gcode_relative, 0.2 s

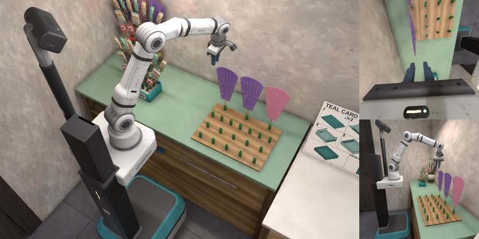R 584 -201 378, 1 10 -99, -100 2 -1, 22. Base. Camera -595 -819 1566, 50 37 -78, 54 -84 -5

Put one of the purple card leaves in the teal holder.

G91 G1 X10.4 Y-38.6 Z-3.5 A-2.6 B0.3 C0.4 S21.5
